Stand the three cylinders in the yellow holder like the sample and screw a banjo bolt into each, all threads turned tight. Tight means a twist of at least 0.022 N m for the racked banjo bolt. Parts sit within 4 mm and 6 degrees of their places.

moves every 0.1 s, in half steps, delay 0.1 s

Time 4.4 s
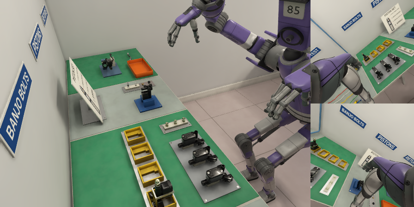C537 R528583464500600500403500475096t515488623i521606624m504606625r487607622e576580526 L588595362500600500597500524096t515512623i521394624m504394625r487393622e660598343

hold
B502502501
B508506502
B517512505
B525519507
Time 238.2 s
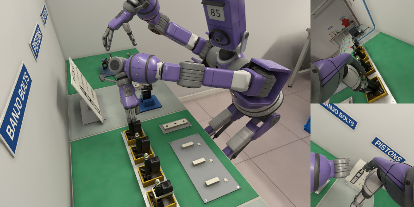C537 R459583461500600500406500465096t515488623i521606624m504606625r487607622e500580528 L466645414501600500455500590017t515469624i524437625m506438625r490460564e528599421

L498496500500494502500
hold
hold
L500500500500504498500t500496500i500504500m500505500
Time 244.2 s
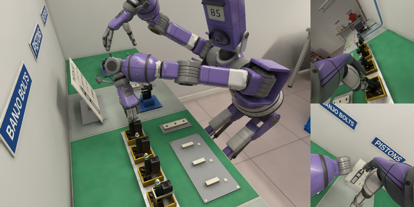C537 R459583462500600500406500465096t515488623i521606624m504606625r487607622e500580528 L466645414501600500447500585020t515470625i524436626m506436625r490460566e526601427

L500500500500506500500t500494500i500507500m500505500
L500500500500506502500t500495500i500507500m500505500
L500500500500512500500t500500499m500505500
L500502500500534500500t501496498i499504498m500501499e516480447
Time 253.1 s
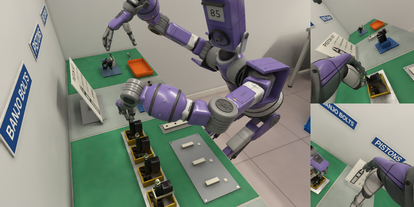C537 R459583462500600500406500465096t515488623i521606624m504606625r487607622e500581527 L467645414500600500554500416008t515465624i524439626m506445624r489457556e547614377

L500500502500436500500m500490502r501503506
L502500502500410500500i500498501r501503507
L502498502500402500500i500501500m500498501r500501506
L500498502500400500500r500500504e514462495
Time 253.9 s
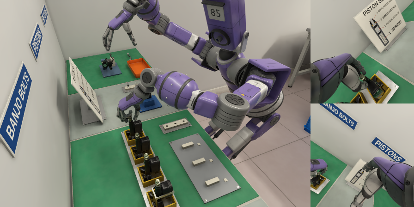C537 R459583462500600500406500465096t515488623i521606624m504606625r487607622e500580528 L467645414501600500598499518021t515471624i524435625m506435625r490460565e552606374

L498500502498380500500
L496500500498378498500e432478598
L498504502500378496500e435474612
L500500502498378498500e446468621
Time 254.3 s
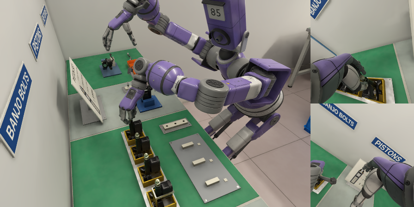C537 R459583462500600500406500465096t515488623i521606624m504606625r487607622e500580528 L467645414500600501549499587021t515471624i524435625m506435625r490460566e539601390

L500496502498396500500e461476610
L500496502498426500500
L500500500500444500500
L500504498500448498500e478518574
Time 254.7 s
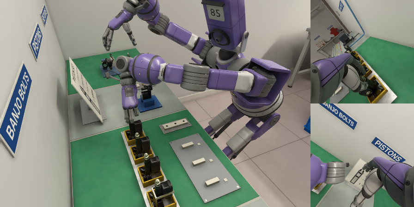C537 R459583462500600500406500465096t515488623i521606624m504606625r487607622e500580528 L466645414500600500477500597021t515471624i524435625m506435625r490460566e530597412

L500504498500452498500
L498496502498470500500
hold
L500498500
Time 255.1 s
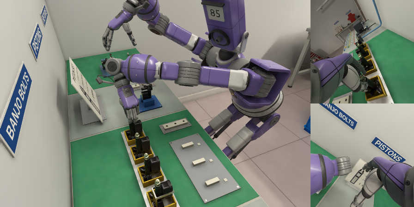C537 R459583462500600500406500465096t515488623i521606624m504606625r487607622e500581527 L466645414501600500447500585021t515471624i524435625m506435625r490460566e526601426

L500500498500500502500
hold
hold
L500500500500502498500t500498500i500502500m500502500
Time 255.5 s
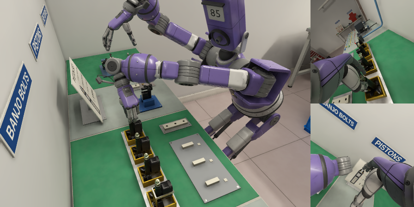C537 R459583462500600500406500465096t515488623i521606624m504606625r487607622e500581527 L466645414500600500447500584021t515471624i524435625m506435625r490460566e527601426

L500500500500504498500t500496500i500505500m500505500
L500500502500506500500i500505500m500505500
L500500500500506502500t500496500i500505500m500505500
L500500500500506500500t500496500i500505500m500505500
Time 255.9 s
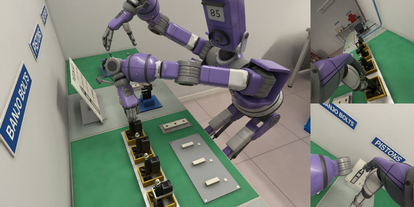C537 R459583462500600500406500465096t515488623i521606624m504606625r487607622e500581527 L466645414501600500448501586016t515469624i524438626m506438625r490460566e527600426

L500500500502512500500t500496500i500505500m500503500
L500502500502534500500t500496500i500506499m500500499e513480445
L500500500500558500500t500498500i500502500m500503499
L500498502500572500500t501493498i499503499m500505498r500500499
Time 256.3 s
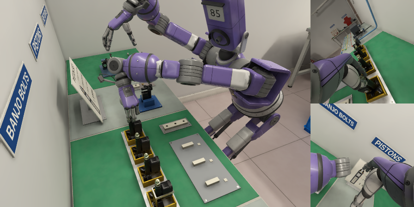C537 R459583462500600500406500465096t515488623i521606624m504606625r487607622e500581527 L466645414501600500456500590008t515466624i524444626m506442626r490460566e528597419

L502500500502586500500t502488495i498505497m500508497r500500497
L502500500502606500500t501486495i498506497
L504500500502614500500t501485495i498507497m499508497r500500497
L504500500502620500500r500500497
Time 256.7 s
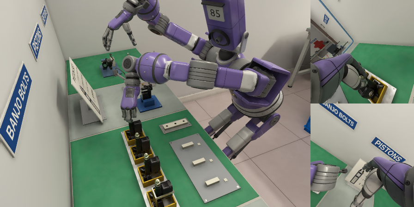C537 R459583462500600500406500465096t515488623i521606624m504606625r487607622e500581528 L466645414501600500524500597005t516464624i524445625m506444625r490460564e537590401

L502500500502620500500t500486495e566508404
L502502500502620500500i499507498m500507497r500500497
L502502498502614500500
L502502496502608500500t499487496r500499497e544538444
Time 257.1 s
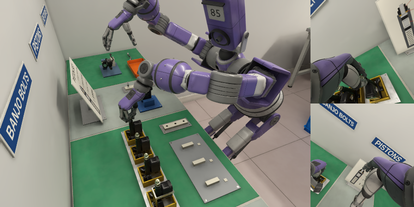C537 R459583462500600500407500465096t515488623i521606624m504606625r487607622e500580528 L467645415501600499590499544004t516464624i523445625m505444625r490460560e550591381

L500502496504600500500
L500502496504596500500
L498502498502594500500t499486495i498505498r500499498
L498500498502598500500e465582511
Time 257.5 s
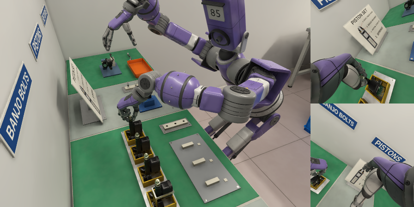C537 R459583462500600500406500465096t515488623i521606624m504606625r487607622e500581528 L467645414501600500595499470004t516464624i524446625m506444625r490459558e556600372

L498502498502604498500e441582537
L500504496502582500500
L500502500502542500500
L502502500500512500500
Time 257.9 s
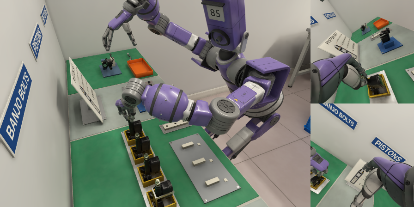C537 R459583462500600500406500465096t515488623i521606624m504606625r487607622e500580528 L467645414501600500559500419004t516464624i523445625m506444626r490458556e547614377

Lt498489496i499505498m500506497r500499500
Lt497491497m500505498
Li500504499
Lt499496499i500502500m500503499
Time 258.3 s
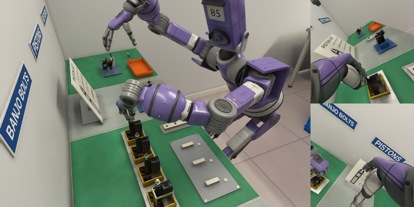C537 R459583462500600500406500465096t515488623i521606624m504606625r487607622e500581528 L467645414500600501550501413005t515464624i523445625m506443626r490457556e546614378

L500500498498496500500t501500500i499500500m500501500r500501500
L500500498498494500500t501501500i499499500m500499500
L500502498500492498500t501501500i499498500
L500502500500472498500t500502500i500498500m500498500
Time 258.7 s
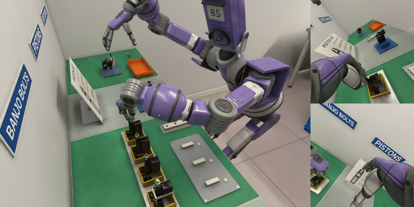C537 R459583462500600500406500465096t515488623i521606624m504606625r487607622e500581528 L467645414500600500552500414007t515465624i523444626m506442626r490458556e546614378

L500502500498434500500t500503500i500497500m500497500
L500502500498408500500t500503500i500496499m500496500
L500498502500400500500t500501500e536466475
L500498504500400500500i500498499
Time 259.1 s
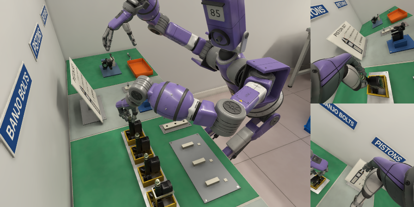C537 R459583461500600500406500465096t515488623i521606624m504606625r487607622e500581528 L467645413501600499582498443014t515468624i523440626m506439626r490458556e552612372

L500500504500394502500e495480508
L498500504500388502500
L496498502500384500500
L496498502500380500500e441468567
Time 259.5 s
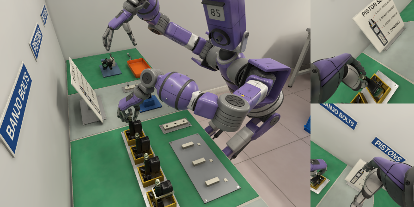C537 R459583462500600500406500465096t515488623i521606624m504606625r487607622e500580528 L467645414501600500599499516016t515468624i523438625m506437626r490458556e552607374

L498500502498378500500i500499501r500501505e437468582
L498500500498378500500t500501500e436476594
L498500502498378498500r500501505e439474607
L500500502498378496500r500501506e446466623
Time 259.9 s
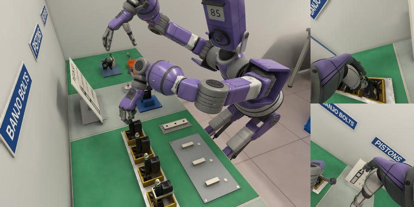C537 R459583462500600500406500465096t515488623i521606624m504606625r487607622e500581527 L467645414500600501550499587016t515468624i524437626m506437626r490459560e539601390

L500498502498396498500e461474612
L500496502498422500500
L498498500500442500500
L500504500500448498500e480516576
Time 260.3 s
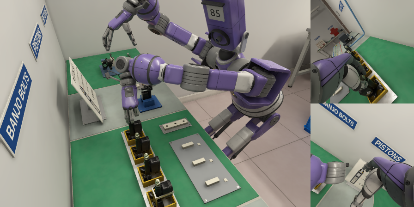C537 R459583462500600500406500465096t515488623i521606624m504606625r487607622e500580528 L466645414501600500482500598017t515469624i524437626m506437626r490460565e530597412

L500504500498452498500
L498494502498470502500
hold
hold
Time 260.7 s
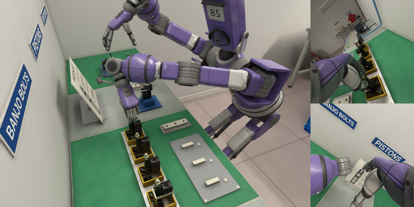C537 R459583462500600500406500465096t515488623i521606624m504606625r487607622e500581528 L466645415501600500447501585017t515469624i524437626m506437626r490460566e526601426

L500500498500500500500
hold
hold
L500502500500502500500t500497500i500504500m501504500
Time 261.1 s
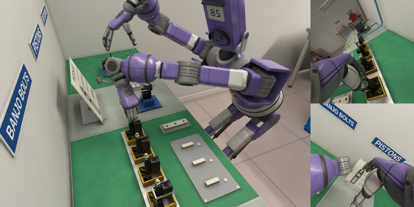C537 R459583462500600500406500465096t515488623i521606624m504606625r487607622e500581528 L466645414501600500447500585017t515469624i524437626m506437626r490460566e526601427

L500502500500504500500t500495500i500506500m501506500
L500500500500506500500i500506500m500506500
L500500500500512500500t500495500i500507499m500506499
L500502500500534500500t500498499i500503499m500502499e517474444
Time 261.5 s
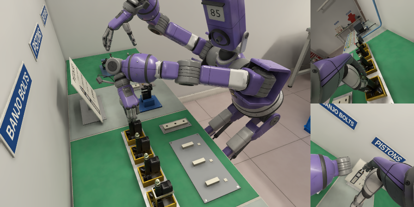C537 R459583462500600500406500465096t515488623i521606624m504606625r487607622e500581528 L466645414501600500449500586009t515466625i524441626m507442626r490460566e527600425

L500500500502558500500t500492497i499504498m500504498r500500499
L500498500502570500500t501486495i498506498m499505497r500500497
L502500500502584500500t501485495i498507498m499506497
L502500500502602500500i499508497r500500497e550476400
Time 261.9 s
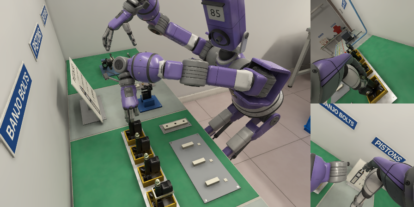C537 R459583462500600500406500465096t515488623i521606624m504606625r487607622e500581528 L466645414501600500477500597007t515465624i524443625m507443626r490460565e531593412

L502500500502616500500i499508497m500506497r500500497
L502500500502618502500
L504500500502620502500r500500497e568504402
L504500498502622500500
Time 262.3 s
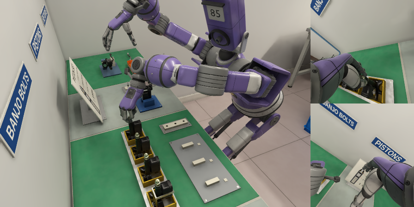C537 R459583462500600500407500465096t515488623i521606624m504606625r487607622e500581527 L467645414501600500551499586005t515464624i524444625m506444625r490460561e543590391

L502500498502618500500r500499497e558530425
L500500496502608500500
L500500498502602500500
L500500496502598500500r500499499
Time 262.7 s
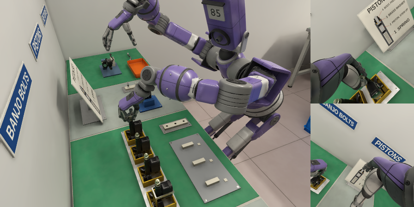C537 R459583461500600500406500465096t515488623i521606624m504606625r487607622e500580528 L467645414501600499600499508005t515464624i524444625m506444625r490459557e554595375

L498500496502592500500
L498500496502596500500e469574509
L498500498502602500500r500499499e445586533
L500502498502590500500e444566545
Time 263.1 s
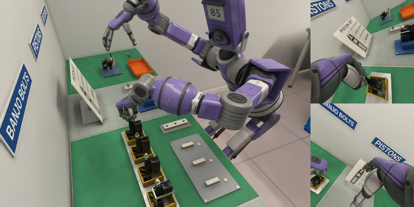C537 R459583462500600500406500465096t515488623i521606624m504606625r487607622e500580528 L467645414501600499586499449005t516464624i524444625m506444625r490458557e553607372

L500502500502552500500
hold
hold
L500500500
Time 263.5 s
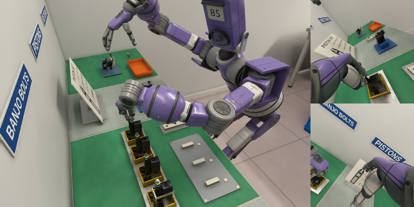C537 R459583462500600500406500465096t515488623i521606624m504606625r487607622e500580528 L467645414501600501550500413005t516464624i524444625m506444625r490457556e545616379

L500500500498498500500t500492498i499504499m500503499
L500500500498496500500t500499500i500501500m500501500
L500500500500494500500t500501500i500499500m500499500
L500500500500494500500t500501500i500499500m500499500
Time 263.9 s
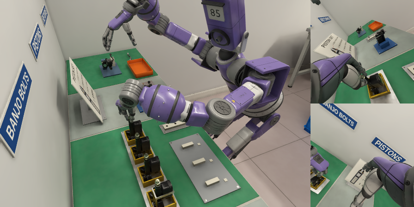C537 R459583462500600500406500465096t515488623i521606624m504606625r487607622e500581528 L467645414501600500551500414006t516465624i525443626m506444625r490457556e546616378

L500502498500478500500t500502500i500498500m500498500
L500502498498440500500t500502500i500498500m500497500
L502500500498408500500t500503499i500497499m500496499
L502498502500398500500t500501499i499497499
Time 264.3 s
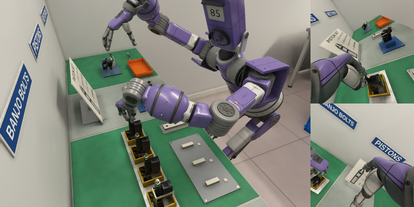C537 R459584462500600500406500465096t515488623i521606624m504606625r487607622e500581528 L467646413501600499568499427011t516467624i525441626m506441625r490457556e549616375

L500498504502398500500m500499500
L500500504500396500500
L500500502500390500500r500500501e474482524
L498498502500382500500t500500501r500501502
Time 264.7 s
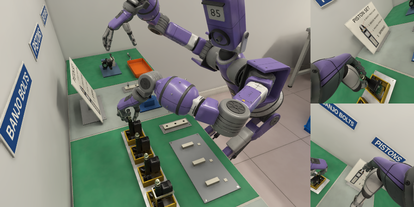C537 R459583462500600500406500465096t515488623i521606624m504606625r487607622e500581528 L467646414502600500600498493015t516468623i524438625m506438625r490457556e553611372

L496500502498380500500e445470561
L496500502498376500500m500499500r500501503
Re500502500 L498500502498378498500t500501500r500501505e436466594
L500502504498380496500r500501506e445446607
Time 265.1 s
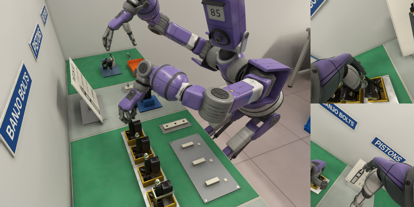C537 R459583462500600500406500465096t515488623i521606624m504606625r487607622e500580528 L467645414500600501569499572015t516468624i524438625m506438625r490458558e542606384

L500500502498380498500t499501500r500501505e454440618
L500496502498394500500r500500504e459468612
L500496500498420500500r500500502
L500498500498440498500e476516572
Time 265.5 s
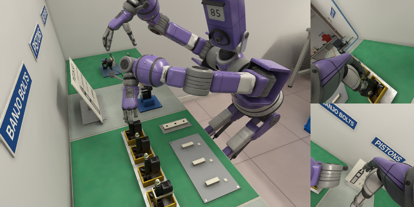C537 R459584462500600500406500465096t515488623i521606624m504606625r487607622e500581528 L467646414501600501490500600017t515469624i524438625m506438625r490460565e532597407

L500504500500448498500r500500501e476512578
L498502500500452500500
L498496500498470502500
hold
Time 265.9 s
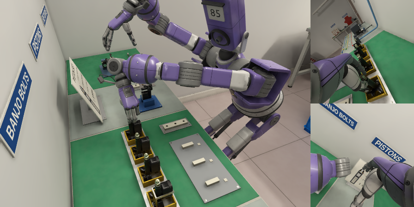C537 R459583462500600500406500465096t515488623i521606624m504606625r487607622e500581527 L466645414501600501451500587017t515469624i524438625m506438625r490460566e527600423

hold
hold
L500500500500502500500t500497500i500502500m500502500
L500500500500504500500t500495500i500504500m500505500
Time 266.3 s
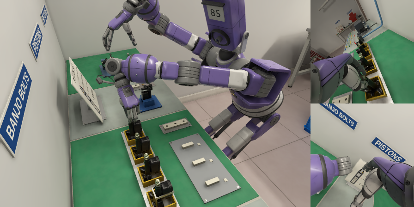C537 R459583462500600500406500465096t515488623i521606624m504606625r487607622e500581527 L466645414501600500447500585017t515469624i524438625m506438625r490459566e527601426

L500500500500506500500t500495500
L500502500500512500500t500495500i500504500m500505500
L500502500502534500500t500501500i500504500m500505500
L500500500502558500500i500499500m500505500e524468422
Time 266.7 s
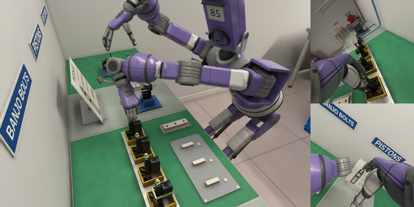C537 R459583462500600500406500465096t515488623i521606624m504606625r487607622e500581527 L466645414501600500451501587009t515465625i524441625m506442625r490459566e527599423

L500500500502570500500t501494498i499501499m500501499
L500500500500584500500t501487496i499503498m500501498r500500497
L502500500500604500500t501483495i498507498m500504497
L502500500502618500500m500506497r500500497
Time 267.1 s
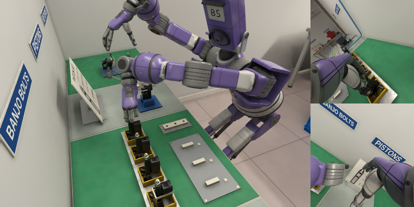C537 R459583462500600500407500465096t515488623i521606624m504606625r487607622e500581527 L466645414501600500499500600007t515464624i524441625m506445625r490459566e533592407

L504500500502620500500t501488496i498508497r500500497
L502500500502622500500i499509497r500500497e568506402
L502500500502622500500r500500497
L502500500504616500500e558528427
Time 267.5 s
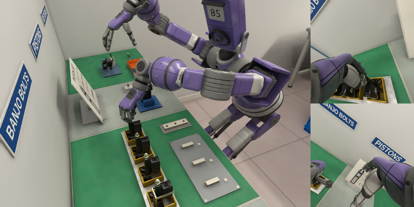C537 R459583461500600500407500465096t515488623i521606624m504606625r487607622e500581528 L467645414501600499576500565005t515463624i524441625m507446624r490459561e546590385

L502502496504606500500m499504498r500499497
L500502498502600500500
L498500496502596500500
L498500498502594500500t501487496m500503499r500499498
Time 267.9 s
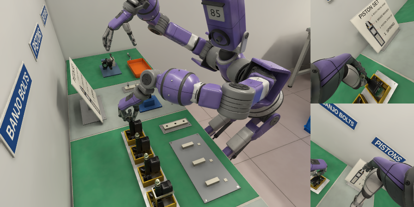C537 R459583462500600500406500465096t515488623i521606624m504606625r487607622e500581527 L467645414501600499599499489004t515463624i525442625m506446624r490459558e556598373

L498500498502596500500e473568508
L498500498500602500500e447580533
L500502498502590500500
L500502500502550500500
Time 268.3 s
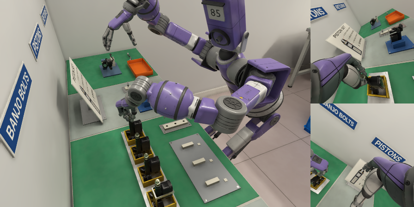C537 R459583462500600500406500465096t515488623i521606624m504606625r487607622e500581528 L467645414501600500568499427004t515462624i525442625m506446624r490458556e550612375

hold
L502502500498502500500
hold
hold
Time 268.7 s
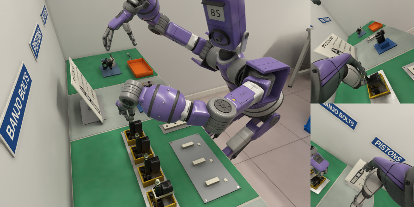C537 R459583462500600500406500465096t515488623i521606624m504606625r487607622e500581527 L467645414500600501550501413004t515462624i525442625m506446624r490458556e546614378

L500500500498498500500t501493497i498505498m500502499
L500500500498494500500t500499500i500501500m500501500
L500500500500492500500t500501500i500499500m500499500
L500500500500486500500t500501500i500498500m500498500
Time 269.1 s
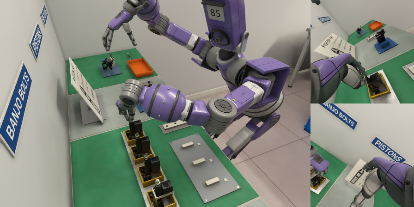C537 R459583462500600500406500465096t515488623i521606624m504606625r487607622e500581528 L467645414500600500551500414005t515463624i524441625m506446624r490458556e546614378

L500502500500454498500t500501500i500498500m500497500
L502500500500420498500t500502500i500497500m500497500
L502500502500404500500t500504500i500497500m500495501
L502500504500398502500t500503500m500497500e527464482
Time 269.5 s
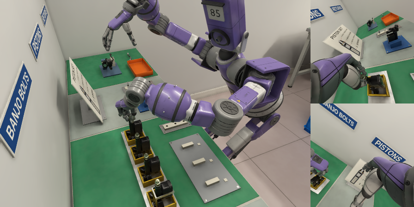C537 R459583462500600500406500465096t515488623i521606624m504606625r487607622e500581528 L467646413501600500576499435010t514465624i525438626m506443624r490458556e551613373

L500500504500396500500i500500499m500498500
L498498502500392500500t501501500i500501500m500498500r500501505e482482520
L498498504500384500500i499501500m500498501
L498500504500380500500m500498501r500501505e445476557
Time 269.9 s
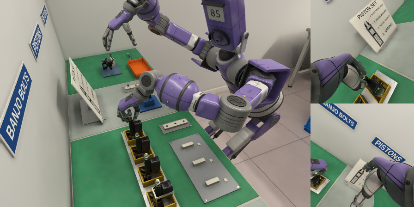C537 R459583462500600500406500465096t515488623i521606624m504606625r487607622e500580527 L467646414501600500600499495015t514468624i525437625m506440624r490458556e553607373

L498500502498376500500r500501505e438466575
L496500500498376498500r500501505
L498500502498378498500e432476604
L500502504498378498500e441464615
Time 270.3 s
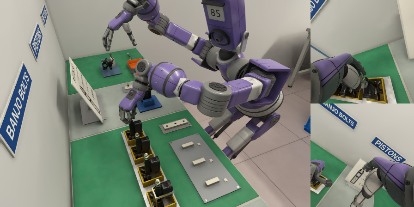C537 R459584462500600500406500465096t515488623i521606624m504606625r487607622e500581527 L467646414500600501560499580016t515468624i524438625m506438625r490460564e541602387

L500500502498384498500e452462622
L500498502498410498500
L498494502498432500500
L500502500500444500500e480516568
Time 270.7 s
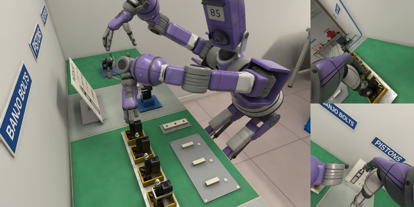C537 R459584462500600500406500465096t515488623i521606624m504606625r487607622e500581527 L466645414501600500483500599016t515468624i524438625m506438625r490460566e531597410

L502506498500446498500
L500498500500460500500
L498496502
hold
